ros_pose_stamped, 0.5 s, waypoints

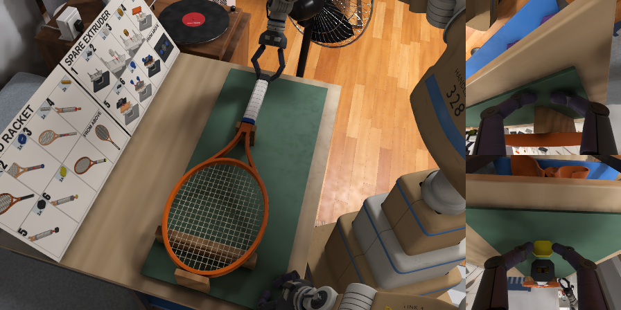R 355 -550 47, 28 50 -82, -87 50 0, 29, tips 0 -24 146, 0 22 146. L 537 127 9, 29 -50 -82, 87 50 0, 17, tips 0 17 130, 0 -16 130. Base. Camera 696 386 975, -14 -56 -82, -97 23 0
right_pose: {position: {x: 0.3549, y: -0.5503, z: 0.0473}, orientation: {x: -0.477, y: 0.827, z: 0.151, w: 0.258}}
right_gripper: {position: 0.0289}
right_thumb: {thumb_x: 0.0000, thumb_y: -0.0239, thumb_z: 0.1457}
right_index: {index_x: 0.0000, index_y: 0.0216, index_z: 0.1465}
left_pose: {position: {x: 0.5372, y: 0.1271, z: 0.0090}, orientation: {x: 0.476, y: 0.825, z: -0.152, w: 0.262}}
left_gripper: {position: 0.0172}
left_thumb: {thumb_x: 0.0000, thumb_y: 0.0174, thumb_z: 0.1296}
left_index: {index_x: 0.0000, index_y: -0.0164, index_z: 0.1305}
base: {forward: 0.0000, left: 0.0000, turn_left: 0.000}

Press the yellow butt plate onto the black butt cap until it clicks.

right_pose: {position: {x: 0.3579, y: -0.5444, z: 0.0709}, orientation: {x: -0.477, y: 0.826, z: 0.150, w: 0.258}}
right_gripper: {position: 0.0139}
right_thumb: {thumb_x: 0.0000, thumb_y: -0.0147, thumb_z: 0.1433}
right_index: {index_x: 0.0000, index_y: 0.0091, index_z: 0.1427}
left_pose: {position: {x: 0.5369, y: 0.1280, z: 0.0041}, orientation: {x: 0.476, y: 0.826, z: -0.151, w: 0.261}}
left_gripper: {position: 0.0243}
left_thumb: {thumb_x: 0.0000, thumb_y: 0.0211, thumb_z: 0.1324}
left_index: {index_x: 0.0000, index_y: -0.0194, index_z: 0.1342}
base: {forward: -0.0001, left: 0.0000, turn_left: 0.000}
